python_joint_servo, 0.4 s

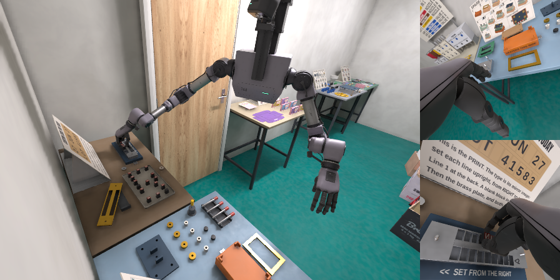R joints -4 50 69 28 -42 44, 400 -713 66, 1 1 -100, 69 -72 0, 3, tips 15 34 124, 22 59 125, 5 45 63, -12 43 55, -28 40 51. L joints 3 30 117 25 -80 13, 487 386 198, 0 0 -100, -100 0 0, 96, tips 15 12 123, 26 -105 124, 5 -106 125, -16 -106 122, -40 -102 103. Torso joints 594. Base. Camera 1214 162 795, -81 -29 -51, -38 92 8
right.servo_j([-0.074, 0.875, 1.209, 0.482, -0.742, 0.776])
right.gripper.move(0.003)
right.move_thumb(0.015, 0.034, 0.124)
right.move_index(0.022, 0.059, 0.125)
right.move_middle(0.005, 0.045, 0.063)
right.move_ring(-0.012, 0.043, 0.055)
right.move_little(-0.028, 0.040, 0.051)
left.servo_j([0.058, 0.528, 2.036, 0.439, -1.397, 0.232])
left.gripper.move(0.096)
left.move_thumb(0.015, 0.012, 0.123)
left.move_index(0.026, -0.105, 0.124)
left.move_middle(0.005, -0.106, 0.125)
left.move_ring(-0.016, -0.106, 0.122)
left.move_little(-0.040, -0.102, 0.103)
torso.move(0.594)
base.move(0.000, 0.000, 0.000)

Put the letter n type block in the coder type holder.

right.servo_j([-0.059, 0.863, 1.188, 0.477, -0.733, 0.761])
right.gripper.move(0.001)
right.move_thumb(0.016, 0.034, 0.124)
right.move_index(0.022, 0.059, 0.126)
right.move_middle(0.005, 0.045, 0.062)
right.move_little(-0.027, 0.040, 0.051)
left.servo_j([0.059, 0.527, 2.036, 0.439, -1.397, 0.232])
